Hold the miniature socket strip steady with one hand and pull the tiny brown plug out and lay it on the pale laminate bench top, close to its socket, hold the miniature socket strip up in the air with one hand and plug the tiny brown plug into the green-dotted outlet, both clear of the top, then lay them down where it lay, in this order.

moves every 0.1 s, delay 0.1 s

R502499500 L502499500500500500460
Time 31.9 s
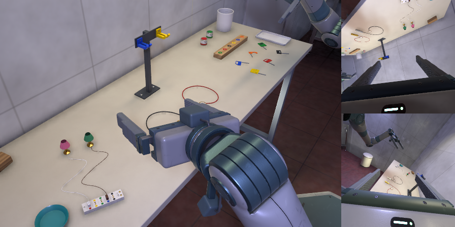C540 R574596494444522420420462546128e673640548 L494597364455534583411491455128e574641292

L498503500498502501460
L493509499496505501460
L484518499492510502476
L477526498489514503500
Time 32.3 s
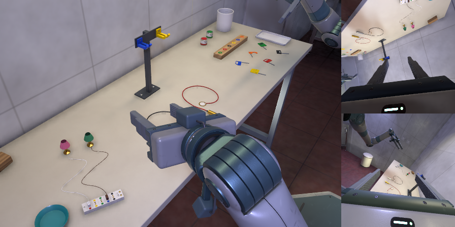C540 R574595494444522420420462546128e673640548 L493599364457536583410489458064e573641292

L471532497486517504500
L469535496485518504500
L469536496485518504500
L469537496484518504500
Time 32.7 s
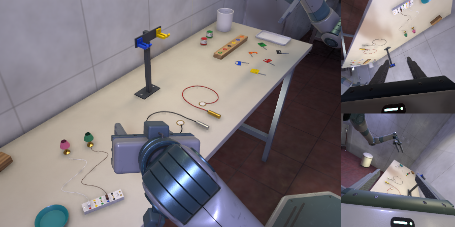C540 R574596494444522420420462546128e673640548 L483609363472547584404481478064e567633290

L470537497484518505500
L471538496484518505500
L476535496484518505500
L481530496484518505500
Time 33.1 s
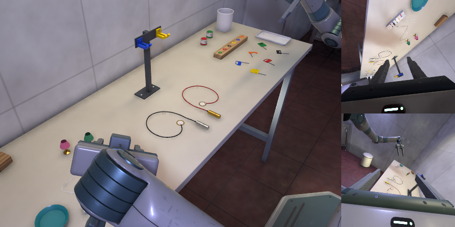C540 R574595494444522420420462546128e673640548 L473622362487560579403475503064e557621290

L485525497484518505500
L488523497484518505500
L489522496485517504500
L490521495486516504500
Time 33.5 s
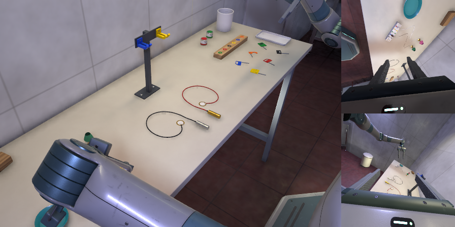C540 R574595494444522420420462546128e673640548 L468631362500572569407473527064e548607292

L491520495486516504500e474499529
L491521496485516505500
L491521498485518505500
L491522498484518505500
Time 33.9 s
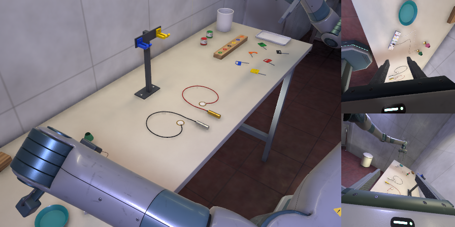C540 R574596494444522420420462546128e673640548 L464638360508582556415476547064e540604299

L490521498484519504500
L490522498484518504500e478498534
L490521498484518504500e480494531
L490521497484519505500e482492528
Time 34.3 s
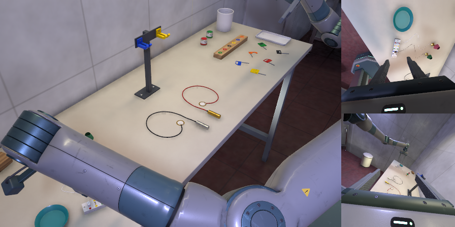C540 R574595494444522420420462546128e673640548 L461646359515591539428482567064e532605310

L489521496484519505500e483495529
L489521496484519505500
L489519497485517504500
L491515497488514504500
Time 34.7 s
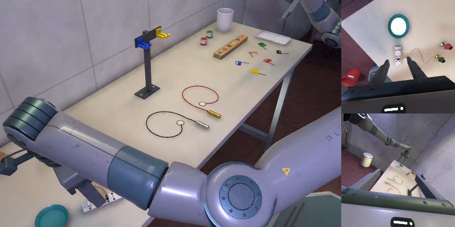C540 R574596494444522420420462546128e673640548 L457653358517597520445493583064e526603318

L494510498491510503500
L497505498495506502500
L499501499497503501500
hold
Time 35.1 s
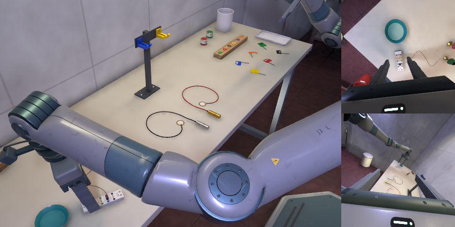C540 R574595494444522420420462546128e673640548 L454657357516598509455499589064e524603324

hold
L502499501
L502500501500500500478
L504509503
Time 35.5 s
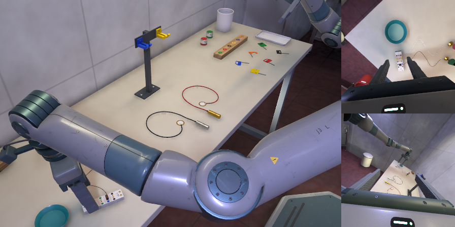C540 R574595494444522420420462546128e673640548 L454657357516598508455500589061e524603324

L506520507
L505527507
L503527505
L501520501
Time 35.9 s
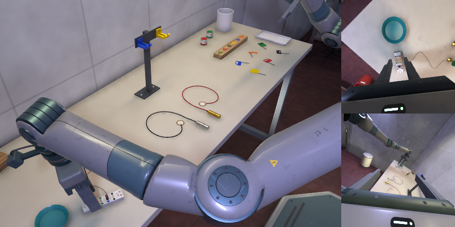C540 R574595494444522420420462546128e673640548 L455663359516598507455500589042e524605324

L500513500
L500507499
hold
L501500500
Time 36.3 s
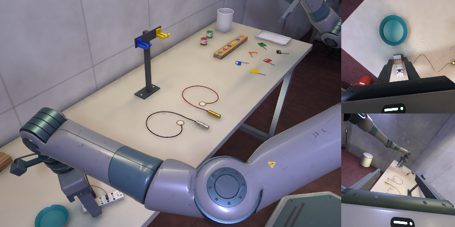C540 R574595494444522420420462546128e673640548 L455668359516598508455500589042e525607325

hold
L501499500500500501460
L501499500500500501460
L501499500500500500464
hold
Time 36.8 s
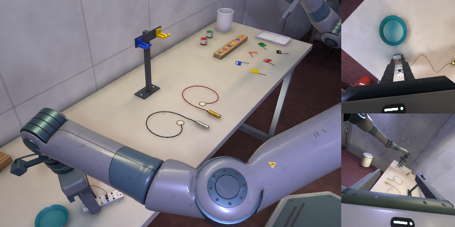C540 R574596494444522420420462546128e673640548 L455668359515599508455500589024e525608325

hold
hold
R495503494500501499460 L505493504
R488508487501502497460 L510486510500499501500
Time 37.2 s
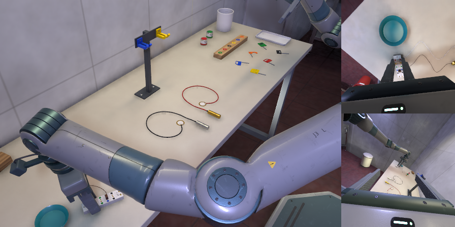C540 R574595494444522420420462546128e673640548 L455668359516598508455500589024e525607325

R479515476502503495460 L519482522500496501500
R473519469502503494476 L528481533500493500500
R469522464502504493500 L537487544500489499500
R467523464502504492500 L542493551501486499500e504505494
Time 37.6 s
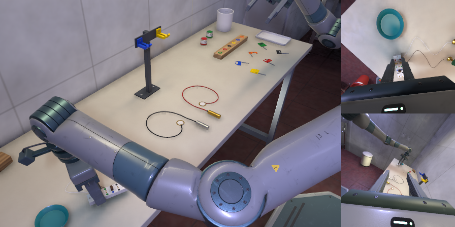C540 R569599488443526422419465547064e668640546 L459664364514599508452500588024e526607322

R467524463503505492500 L545497555501484499500e504506496
R466523463503505492500 L546499556501484499500
R467523462503505492500 L547501557501484499500
R466524463503505492500 L545503555501484499500
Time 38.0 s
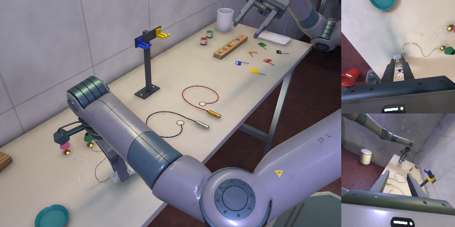C540 R558607476442533425418471550064e658641542 L472662381513599510439500579024e527609320

R466524463503505492500 L536509545501488499500
R466523463503505492500 L526514532
R467523462503505492500e461502475 L516515518
R467523462503505492500 L508511508
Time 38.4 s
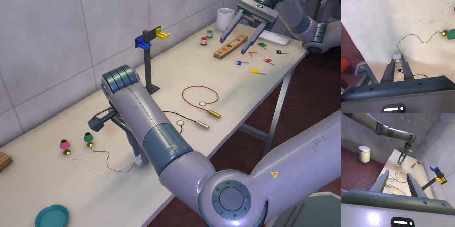C540 R546615464442540429419477553064e647641536 L483665396512599512428500570024e528613322

R467524463503505492500 L504505503
R467524463503505492500 L502502501500500500518
R467525464503505492500
R467525464503505492500 L502498500
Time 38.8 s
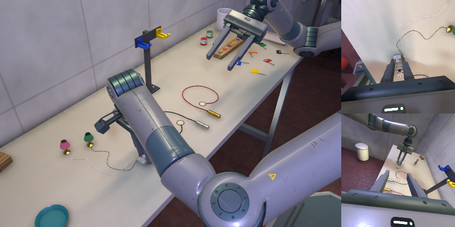C540 R535623452443548433419483557064e635641528 L485668398512598513428500569026e528615323

R466525464503505492500 L502488500501500500500
R467525464502504492500 L502477501502500498512
R467525464502504493500 L503474502506500494500
R467525465503504493500 L504477504511500489500
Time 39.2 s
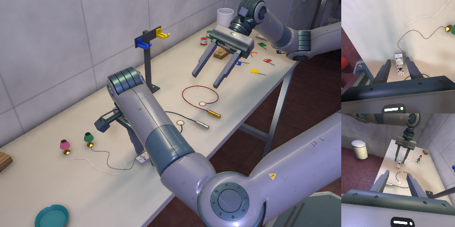C540 R524632440445555438421488560064e624640518 L485666398513598513428500569054e528614323

R467525465503505493500e469494460 L506483504515500486500
R467526465503505493500 L506485505517499484500
R467527465503505492500 L506485505518499484500
R467526465503505493500 L506485506518499483500
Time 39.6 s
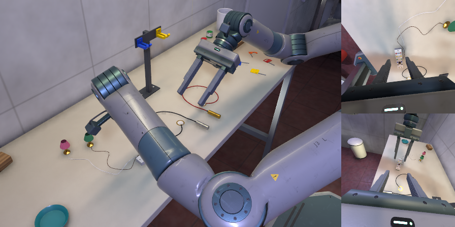C540 R513640428447562442423493563064e614638506 L486660400525593526428500569054e528613322

R467526466503504493500 L506485506517500483500
R468525466502504493500 L505485505517500484500
R473521472502504494500 L505487504514500486500
R480516478501503495500 L504489503511500489500
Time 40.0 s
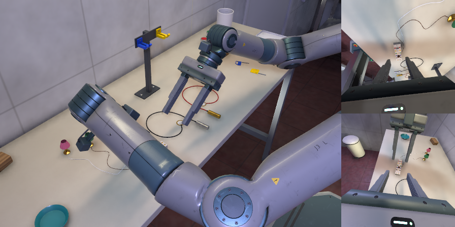C540 R502649417450568446425498566064e606634492 L488655401541580544427500569054e528615323

R489509487 L504493502507500493500
hold
hold
hold
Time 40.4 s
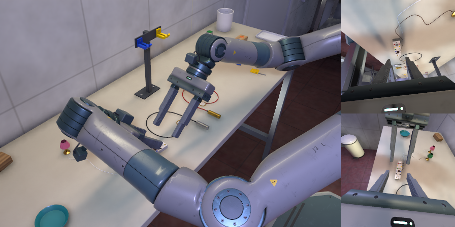C540 R497654411452571448427500568064e602631485 L488653402548571552427500569054e528617324

hold
hold
R501499500
L502498500
L503497501
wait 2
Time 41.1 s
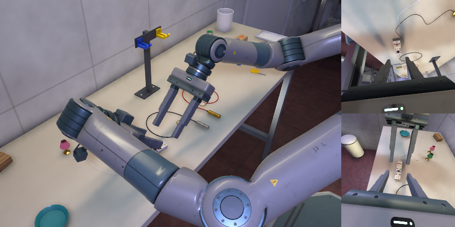C540 R497654411452570448427500568064e601631485 L488653402549571552427500569054e528617324

hold
hold
R494512493500502500478 L505511505500501500469
R488525488500504500500e495497486 L508522510500503500500
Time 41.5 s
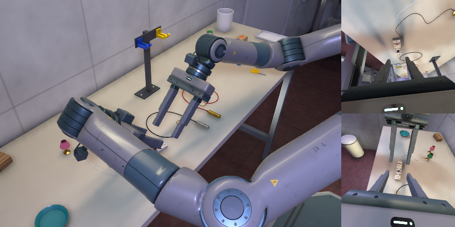C540 R497654411452570448427500568063e601631485 L489652402549571552427500569054e528617324

R487533487e496499485 L510528512
R492530493 L508525510
R497522497 L507518506
R501514499 L505512503
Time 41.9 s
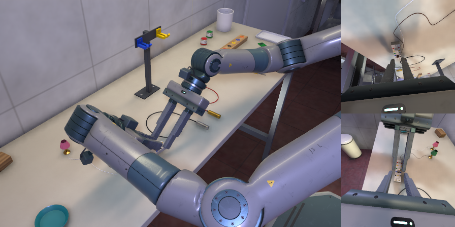C540 R493663407450571450429501571042e601631481 L491661405550570550429500570023e529620326

hold
L502502501
hold
R501499501500500500460
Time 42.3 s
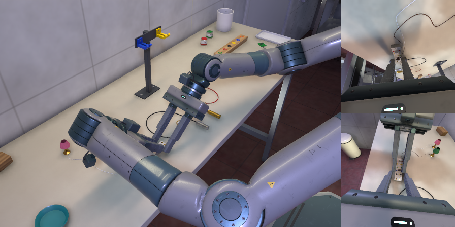C540 R493666407450570450429500571042e601632480 L492663406550570550429500570023e530622326

R501499501500500500460
R501499501500500500467
hold
hold
R502499500
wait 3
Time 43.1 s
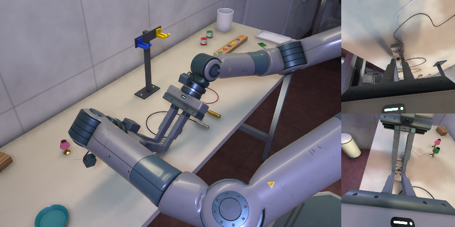C540 R493666407450570450429500571024e601632481 L492663406550570550429500570023e530622326

hold
R502498500
R503497500
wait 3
L501499500500500501477
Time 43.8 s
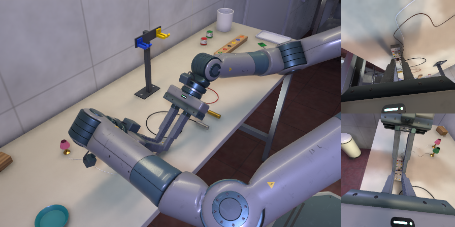C540 R493666407450571450429500571024e601632481 L492663406550570550429500570023e530622326

hold
hold
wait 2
L502497500
L502494500
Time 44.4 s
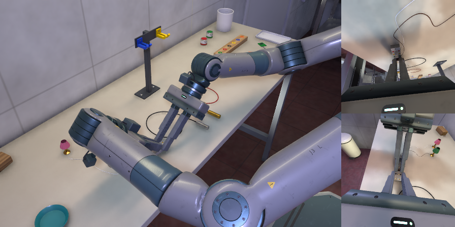C540 R493666407450571450429500571024e601632481 L492663406550571550429499571008e530622326

L502490500
L502487500
L501483500
L501481500
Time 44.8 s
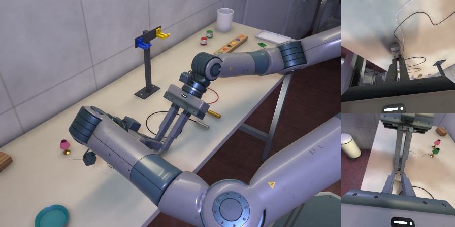C540 R493665407450570449429500571024e601632481 L492662406549571550429499570008e530621325

L501485500
hold
hold
hold
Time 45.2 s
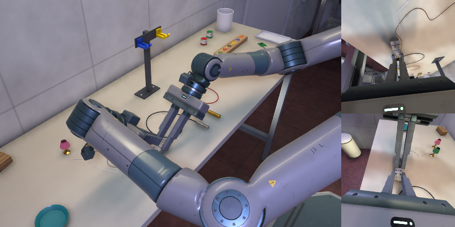C540 R493666407450571450429500571024e601632481 L492657406549571550429499570008e529619325

hold
L499500502497499502500
L497501503493498505500
L493503505489497509500
L491504506485495512500
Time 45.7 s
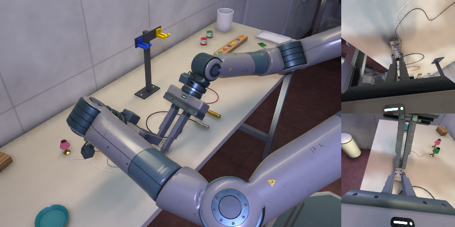C540 R493666407450571450429500571024e601632481 L491657406548573549429500570008e529619325

L490505507483495514500
L489505508482494515500
L488505508482494515500
L487504507482494515500
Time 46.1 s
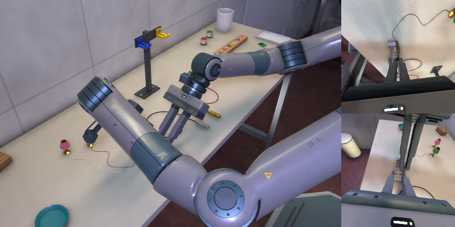C540 R493666407450571450429500571024e601632481 L488659408535586537425502566008e527616328

L488504506482494515500
L488503506482494515500
L489503506482494515500
L489503505482494515500e490491523
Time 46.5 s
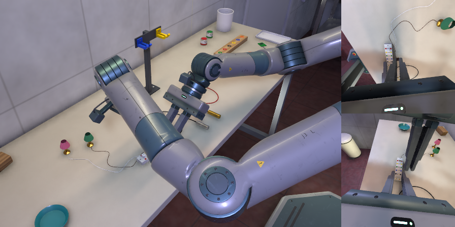C540 R493666407450571450429500571024e601632481 L483661410519596520420503560008e524614333

L490504505482494515500e490491524
L490506505482494514500e490489524
L493510504484495514500e492491521
L496513502486496512500e494495519
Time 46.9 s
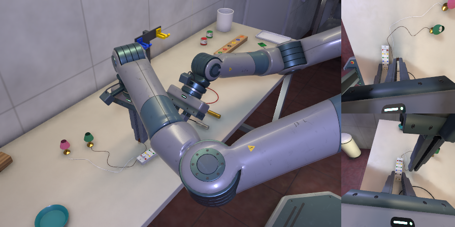C540 R493666407450571450429500571024e601632481 L480663412503600501416502554008e521612340

L499513501490497508500
L501510500
hold
L501502499500500501500
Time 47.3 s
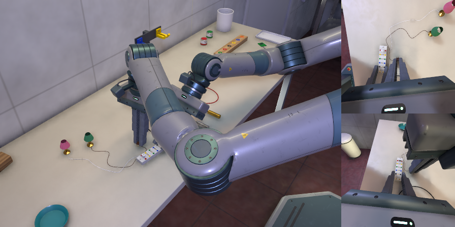C540 R493666407450571450429500571024e601632481 L478667413493599487414500551008e519610345

L502500500
hold
hold
hold
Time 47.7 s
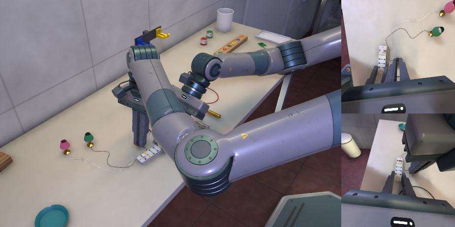C540 R493666407450571450429500571024e601632481 L478668412492599487414500551008e519611344

L501498500500500500510
L501498500500500500508
hold
hold
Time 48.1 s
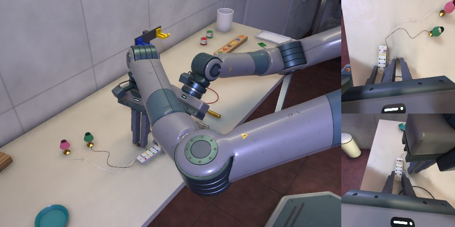C540 R493666407450571450429500571024e601632481 L478668412492599487414500551016e519611344

hold
hold
L501496500
L502492500e498494501
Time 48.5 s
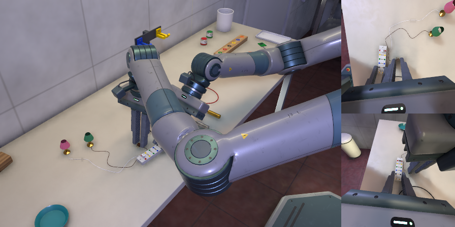C540 R493666407450571450429500571024e601632481 L478668412492599487414500551016e519611344

L502487501501500499509e497491501
L503485502503500498500
L503485502504500497500
L503487502504500497500
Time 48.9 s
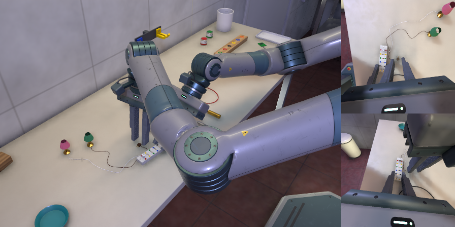C540 R493666407450571450429500571024e601632481 L479665413493599489414500551025e519608344

L502491502503500498500
hold
L501497501501500500500
hold
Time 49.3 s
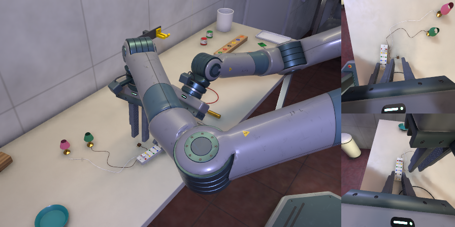C540 R493666407450571450429500571024e601632481 L479662413496600492414500551025e518607343

hold
hold
R502499500500500500512 L502499500500500500497
hold
hold
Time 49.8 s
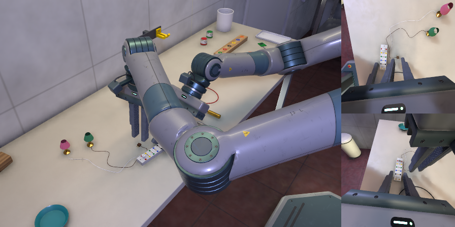C540 R493666407450571450429500571036e601632481 L479662413495600493414500551022e518607343

hold
R501499500 L501500500
R499498498 L502507502500501500500
R496498495 L503515503500503500500
R494498492 L504519503
R493499492e492489491 L503516501
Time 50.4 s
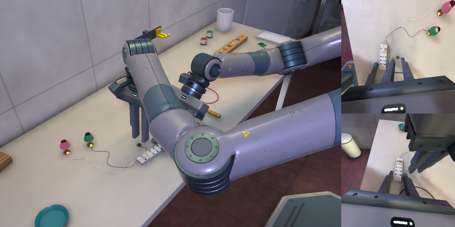C540 R493666407450571450429501571036e601632480 L479664414496600493414500551022e519608343

L502510500
hold
hold
R501498500
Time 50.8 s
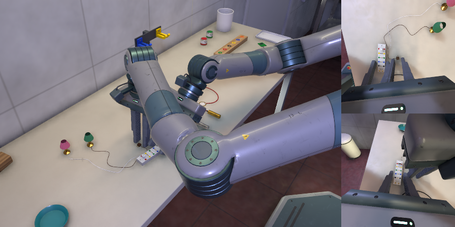C540 R491666405450571450429501571036e599629478 L479669414496600493415500553022e519610343

hold
R501499500500500501464 L501500500500500500477
hold
hold
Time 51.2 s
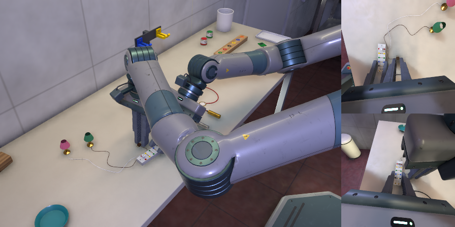C540 R491666405450570450429500571024e599629478 L479669414495600493415500553008e519610343

hold
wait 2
L500491498504500498500
R501497500 L498482495508500495500
R501490500499499501500 L496468491513500492500
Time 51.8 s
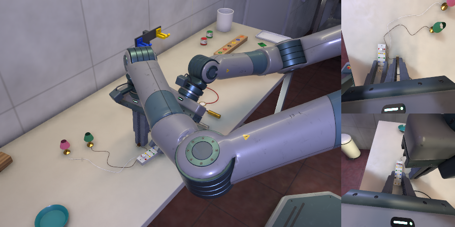C540 R491666405450570450429500571024e599629478 L479668414497600494415500553008e519610342

R502482500497498503500 L495459488517500489500
R502475501493495506500 L497456488520500487500
R503473502490493508500 L500459488521500486500
R503474502487491510500 L505465491521501486500
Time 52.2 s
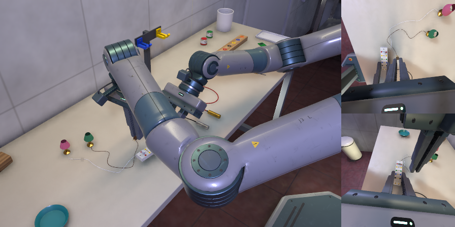C540 R491661405449567445427500568024e599629480 L478656410508599513415500553008e520606334

R503474503486490512500 L508469492521501486500
R503475503485490513500 L510471493522500486500
R503475503485490513500 L511472493522500486500
R503479502487492511500 L512472493522500486500
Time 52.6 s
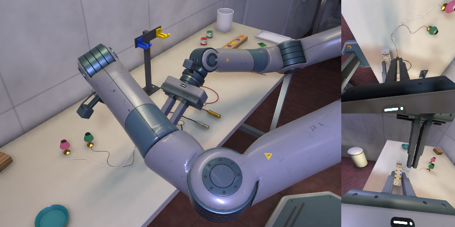C540 R491653406449551431420501560024e603633484 L480646407523591535416500554008e523603326

R503483502490494508500 L512473493521501486500
R502489502494496505500 L513474494521501486500
R502494502497498503500 L513476495521500486500
R502497501 L517484498521500486500
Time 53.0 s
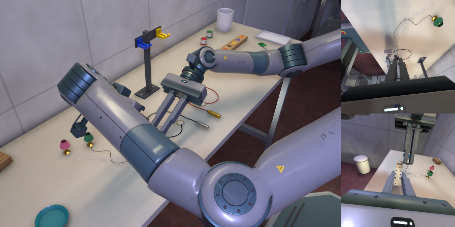C540 R491648406450539423416500554024e605637485 L483638405536575555416500554008e526604319

L521494500521500487500
L523505503518500488500
L520513503514500491500
L514514503509500494500
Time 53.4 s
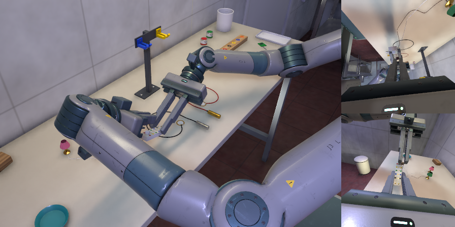C540 R492648406450538422416500554024e605637485 L489637406545556570416500554008e530608314

L507512501
L503506500
hold
hold
